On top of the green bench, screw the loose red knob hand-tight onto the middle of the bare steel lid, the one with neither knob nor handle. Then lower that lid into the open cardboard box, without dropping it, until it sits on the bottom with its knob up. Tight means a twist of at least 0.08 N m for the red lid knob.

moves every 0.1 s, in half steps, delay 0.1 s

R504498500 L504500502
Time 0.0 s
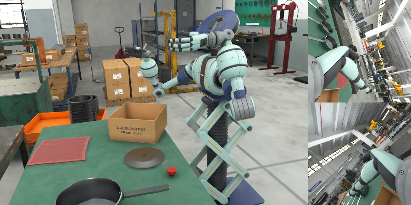C518 R468546650523488403404481479096t515488623i521606624m504606625r487607622e506631727 L521522538409488539541476588096t515512623i521394624m504394625r487393622e590593506

L504504496496502498500t500497501i500503501m500504500r500504500
L501512490489504493500t500493501i500507501m500507500r500507500
L499522484483508487500t500490501i500510501m500510500r500510500
L498530480477512484500t500489500i500511500m500511500r500511500
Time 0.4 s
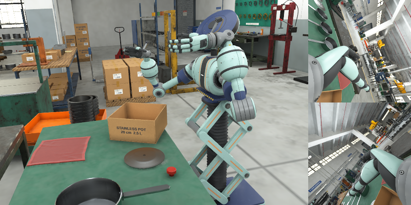C518 R468546650523488403404481479096t515488623i521606624m504606625r487607622e506631727 L520524536409493542542479588093t515507624i521400626m504399625r488398622e590595506

L498536476474512480500t500489500i500510500m500511500r500511500
L498540474472512478500t500493501i500503500m500502500r500506500
L496544474472512478500t501478500i500512501m500507500r500504500
L496548472472510476500t500499500i500502500m500502500
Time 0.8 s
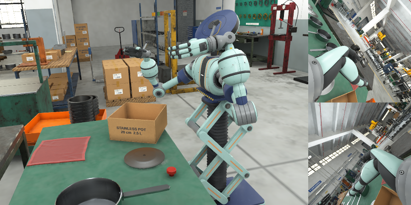C518 R468546649523488403404481479096t515488623i521606624m504606625r487607622e506630727 L519533531414516549548490587071t515495625i521410626m504408625r488410622e592599506

L496550472470508476500t500492500i500505500m500504500
L496554472470506476500t499509499i500496499m500499500
L496558472472506474500m500499500
L495562470472504474500
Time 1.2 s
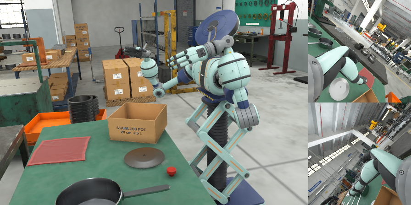C518 R468546649523488403404481479096t515488623i521606624m504606625r487607622e506630727 L518546525422541548553500585062t515490625i521414626m504412625r488411622e595603507

L493566468472502474500t500503500
L493572468472498474500
L495576468472496474500m500501500
L495580468472494474500
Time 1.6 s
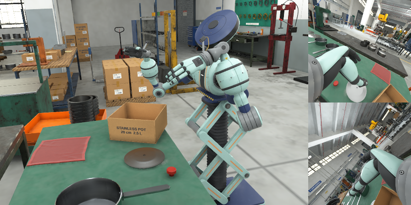C518 R468546649523488403404481479096t515488623i521606624m504606625r487607622e506630727 L516562518433564537554508584068t515495624i521412625m504411625r488411622e598606507

L495584466472492474500
L493588466472490474500
L493590464474490474500
L493592462476490474500
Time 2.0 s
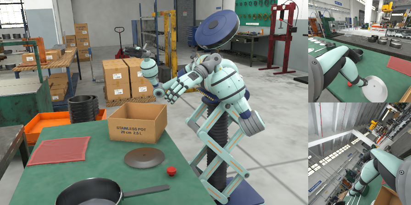C518 R468546649523488403404481479096t515488623i521606624m504606625r487607622e506630727 L514582509446582518551515585068t515495624i521412625m504412625r488411622e601612509

L493592460480492474500
L493592460482494473500
L492590458486496473500
L492590458490496473500
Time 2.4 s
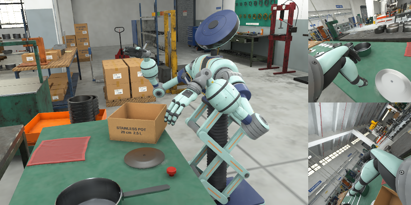C518 R468546649523488403404481479096t515488623i521606624m504606625r487607622e506630727 L513603500463593502550518585068t515495624i521412625m504412625r488411622e606617511

L492588458492498473500
L492586456496500472500
L492582456500502474500
L494576456502502474500
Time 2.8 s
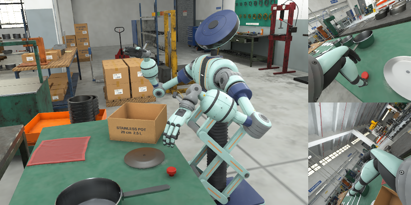C518 R468545650523488403404481479096t515488623i521606624m504606625r487607622e506630727 L510622490484599497552511584068t515495624i521412625m504412625r488411622e608616510

L495564462504502478500
L498546472503502484500
L501528486501502492500
R504498502
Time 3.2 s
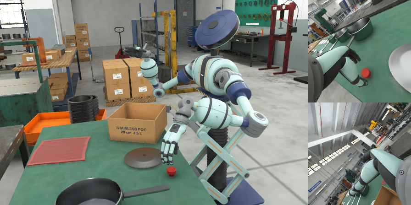C518 R468546649523488403404481479096t515488623i521606624m504606625r487607622e506630727 L509635483500600500555500584068t515495624i521412625m504412625r488411622e604614509

hold
hold
hold
hold
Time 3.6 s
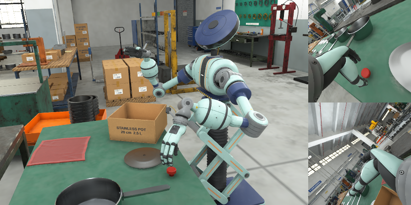C518 R468546650523488403404481479096t515488623i521606624m504606625r487607622e506631727 L509636483500600500555500583068t515495624i521412625m504412625r488411622e604614509

hold
L510500499
hold
hold
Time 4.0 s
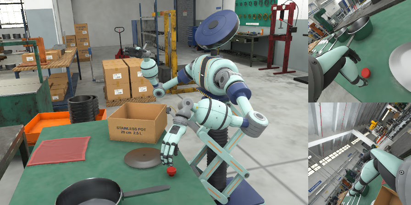C518 R468546650523488403404481479096t515488623i521606624m504606625r487607622e506631727 L509636483500600500555500583068t515495624i521412625m504412625r488411622e604614509

L508500501
hold
L506504499t500498500i500503500m500502500r500502500
L506518497502498500500t500495500i500506500m500505500r500505500
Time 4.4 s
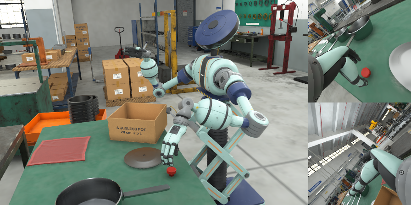C518 R468546650523488403404481479096t515488623i521606624m504606625r487607622e506631727 L509636483500600500555500583068t515495624i521412625m504412625r488411622e604614509

L508536495m500505500r500505500
L507548493t500496500i500505500m500505500r500505500
L506548496t500496500i500505500m500505500r500505500
L506538499t500496500i500505500m500505500r500505500
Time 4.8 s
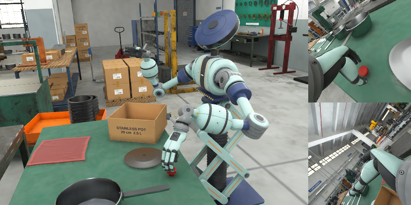C518 R468546650523488403404481479096t515488623i521606624m504606625r487607622e506631727 L509644482500600501555499584057t515490624i521418625m504418625r488417622e605616510

L506526501t500496500r500504500
L506514501t500500499i500501500m500501500
Lt500491499i500505499m500503499
Lt500499500i500500501m500501500
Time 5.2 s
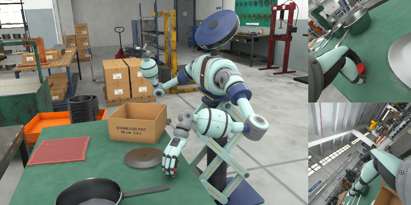C518 R468546650523488403404481479096t515488623i521606624m504606625r487607622e506631727 L509649482500600501555499584050t515487624i521422625m504422625r488421622e606619511

Lt500496500i500502500m500501500
Lt500502500i500498500m500499500
Lt500501500i500501500m499500500
L506498497t500499500i500501500m500501500r500502500
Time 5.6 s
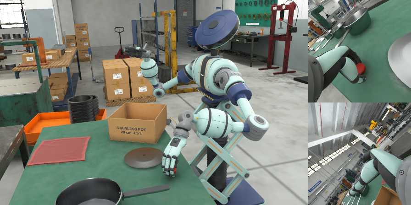C518 R468546650523488403404481479096t515488623i521606624m504606625r487607622e506631727 L509649482500600501555499584045t515483624i521424625m504423625r488421622e606619511

L506498496t500492500i500505500m500502500r500506500
Lt500497500i500503500m500503500r500503500
Lt500496500i500505500m500505500r500505500
Lt500502500i500500501r500505500
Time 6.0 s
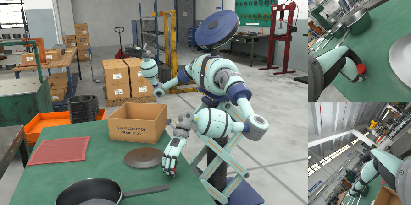C518 R468546650523488403404481479096t515488623i521606624m504606625r487607622e506631727 L509649481500600501555500584038t515479624i521427625m504425625r488426622e606619511

Li500499500m500505500
Li500499500m500505500r500505500
Lm500505500
Lt501492499i500507499m500501499r500503500
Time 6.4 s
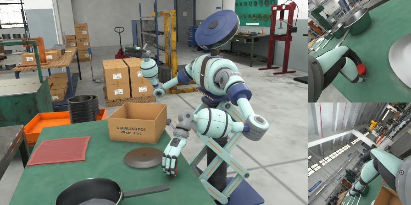C518 R468546650523488403404481479096t515488623i521606624m504606625r487607622e506631727 L509649481500600500555500584038t515482624i521427626m504430625r488431622e606619511

Lt501485498i500510498m500501499r500502500
L506486501500496500500t501488498i500508498m500500499
L504466504500492500500t500489498m500503499
L493450515500486500500t501488498i499508499m500504499
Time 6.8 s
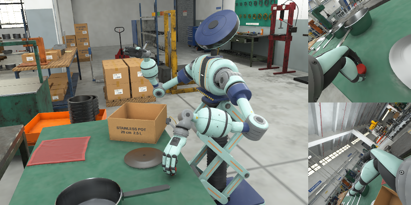C518 R468546649523488403404481479096t515488623i521606624m504606625r487607622e506631727 L509647481500600501553499585034t515479624i521429625m504429625r488434622e606618511

L482442530500480500500
L470450545500474500500t501487498i500510499m501505499r500501500
L459468558500468500500t501485497i500511498m501506499
L451484566500466500500t501483496i500512497m501506498
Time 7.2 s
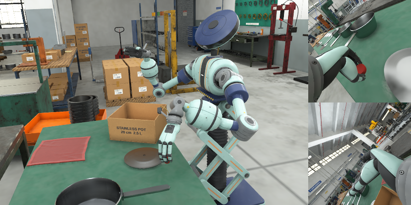C518 R468546650523488403404481479096t515488623i521606624m504606625r487607622e506631727 L504636489500600500538499592034t515478624i521430626m504430625r488434622e595618511

L448494571500466502500t502481496m500507498r500501500
L451500566500470502500i499512497e402498530
L459502556500476500500t502481495m500506498e430456506
L468504545500478500500e447432492
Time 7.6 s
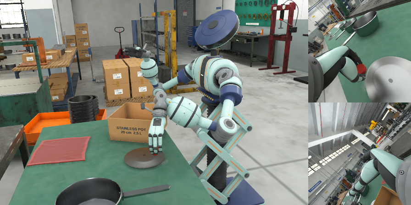C518 R468546650523488403404481479096t515488623i521606624m504606625r487607622e506631727 L492635503500600500515500599033t515478624i521430626m504430625r488435622e574622517

L470504545500478500500e448428496
L468506547500478500500e438432507
L466504547500478502500e433440518
L473502540500482502500e438458523
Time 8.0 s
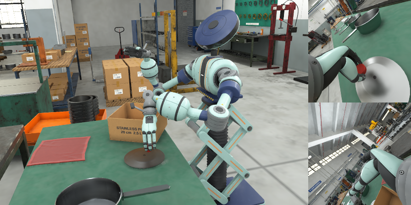C518 R468546649523488403404481479096t515488623i521606624m504606625r487607622e506631727 L484637513501600499498501600033t515478624i521430626m504430625r488436622e565606515

L482500528502488500500e452472522
L493500515t502482496e467488517
Lt502487498i499509498m500504499
L504500502
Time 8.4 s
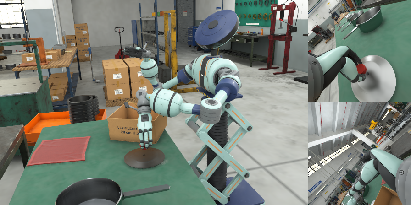C518 R468546650523488403404481479096t515488623i521606624m504606625r487607622e506631727 L480637518500600500491500600033t515478624i521430626m504430625r488436622e559599517

hold
L502500502i500508498
L502504502500500502500
L502508502e483496510
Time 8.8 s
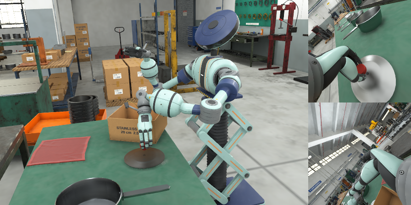C518 R468546650523488403404481479096t515488623i521606624m504606625r487607622e506631727 L480637518500600500491500600033t515479624i521430626m504430625r488436622e559599517

L502510500e481492510
L502508500e483496510
L502510502
L502510502
